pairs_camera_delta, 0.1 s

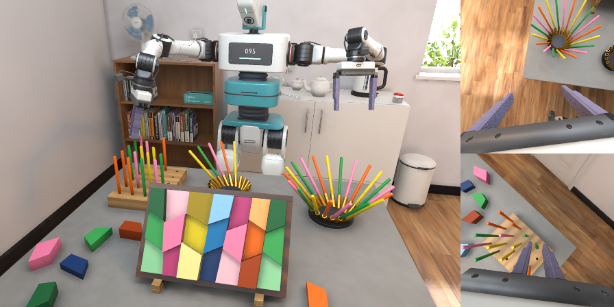R -352 -71 1164, -25 93 28, -43 -36 83, 28. L 470 -176 1215, 2 99 14, -99 3 -11, 128. Base. Camera 598, 1 -92 -39

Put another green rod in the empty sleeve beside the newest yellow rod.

R: position x=+0 y=+9 z=+4 rotation rx=-0.1 ry=+0.0 rz=+0.1 | L: position x=+0 y=+0 z=+0 | base forward=+0 left=+0 turn_left=+0.0
